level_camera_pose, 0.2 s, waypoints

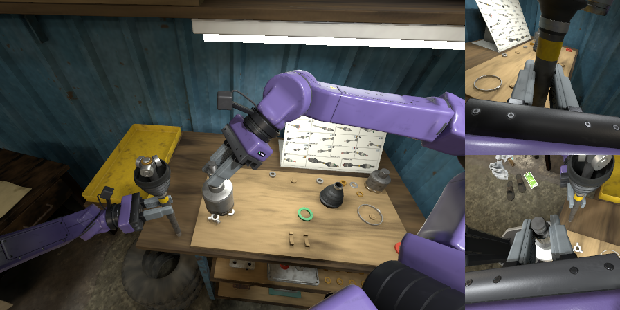R -40 325 270, -67 70 -26, -36 0 93, 24. L -186 522 320, 97 -1 24, 24 0 -97, 25. Base. Head -23 45. Camera 713, 0 71 71, 100 0 0
R490581317433570474464500593024 L454630330597499524524500403025 B500500500 E500500

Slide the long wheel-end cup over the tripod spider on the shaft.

R479551317427567510513499599014 L454631330597500525525500403015 E505500
